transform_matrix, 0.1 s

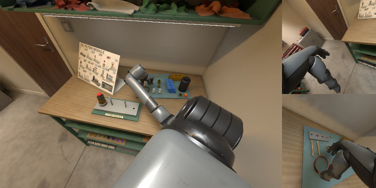R 474 -528 61, 0 0 -100, 2 -100 0, 71, tips 17 3 123, 28 90 125, 6 91 124, -13 40 66. L 542 272 254, 0 0 -100, -100 0 0, 96, tips 17 13 122, 29 -106 123, 6 -107 125, -18 -107 121. Base. Head -48 48. Camera 103 -58 624, 45 -50 -74, -74 -67 0
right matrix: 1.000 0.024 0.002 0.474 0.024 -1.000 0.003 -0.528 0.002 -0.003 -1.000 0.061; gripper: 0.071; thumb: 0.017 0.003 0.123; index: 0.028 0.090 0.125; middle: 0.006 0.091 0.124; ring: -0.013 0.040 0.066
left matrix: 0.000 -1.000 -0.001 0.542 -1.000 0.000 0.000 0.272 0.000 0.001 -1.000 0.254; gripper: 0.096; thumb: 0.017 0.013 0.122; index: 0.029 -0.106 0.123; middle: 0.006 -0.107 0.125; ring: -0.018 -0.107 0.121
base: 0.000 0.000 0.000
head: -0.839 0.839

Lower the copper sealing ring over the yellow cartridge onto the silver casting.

right matrix: 1.000 0.025 0.003 0.478 0.025 -1.000 0.002 -0.527 0.003 -0.002 -1.000 0.039; gripper: 0.061; thumb: 0.017 0.009 0.123; index: 0.027 0.085 0.125; middle: 0.006 0.086 0.124
